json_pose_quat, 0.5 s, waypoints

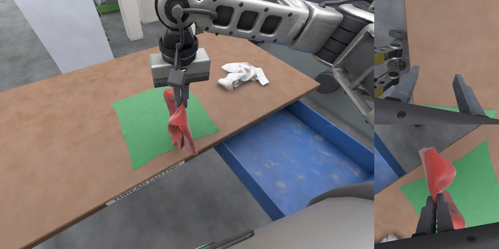R 400 -108 1031, -1 0 -100, 11 99 0, 4. L 353 289 1032, -1 0 -100, 100 0 -1, 55. Base. Head -19 52. Camera 112 -24 1331, 58 -20 -79, -32 -95 0
{"right": {"position": [0.400, -0.108, 1.031], "rotation": [0.003, -0.057, -0.998, 0.002], "gripper": 0.004}, "left": {"position": [0.353, 0.289, 1.032], "rotation": [0.002, -0.706, -0.708, 0.002], "gripper": 0.055}, "base": [0.000, 0.000, 0.000], "head": [-0.330, 0.909]}

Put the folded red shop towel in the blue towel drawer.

{"right": {"rotation": [0.003, -0.058, -0.998, 0.002], "gripper": 0.005}, "left": {"position": [0.352, 0.289, 1.033], "rotation": [0.001, -0.706, -0.708, 0.001]}, "base": [0.100, -0.008, -0.165], "head": [-0.329, 0.908]}
